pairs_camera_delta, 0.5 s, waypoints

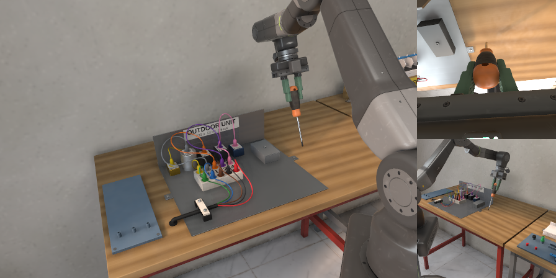R 283 -139 1045, 19 97 14, 95 -22 23, 31. Base. Camera 1333, -10 -88 -46

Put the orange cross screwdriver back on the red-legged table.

position x=+1 y=+11 z=+5 rotation rx=+0.1 ry=+0.2 rz=+0.1 grip=-9 | base forward=+0 left=+0 turn_left=+0.0
